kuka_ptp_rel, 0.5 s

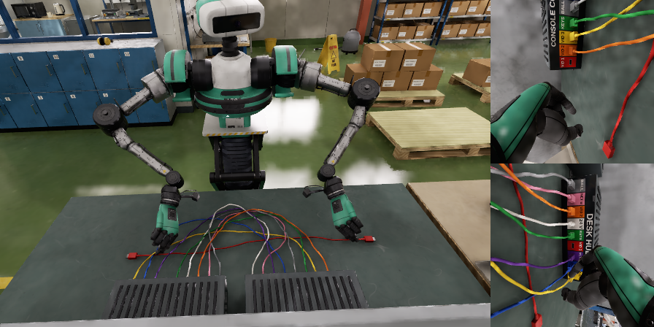R joints 66 53 -99 105 4 -62 42, 530 -258 77, 35 -61 -71, 87 50 0, 11, tips 15 29 124, 15 65 126, 6 43 74, -10 40 66, -21 39 59. L joints 74 67 -109 104 4 -54 49, 513 392 76, 25 66 -71, -93 36 0, 10, tips 15 -29 125, 15 -65 125, 6 -44 74, -10 -40 66, -22 -39 59. Torso joints 338. Base. Camera 1079 38 795, -81 0 -59, 2 100 -3

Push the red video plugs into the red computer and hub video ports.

R: PTP_REL {A1 -2.32, A2 -2.17, A3 1.20, A4 -5.20, A5 3.41, A6 -12.63, A7 9.85}
L: PTP_REL {A1 -3.31, A2 -3.42, A3 1.85, A4 -4.45, A5 4.86, A6 -12.45, A7 7.78}
L: GRIP(10.8)
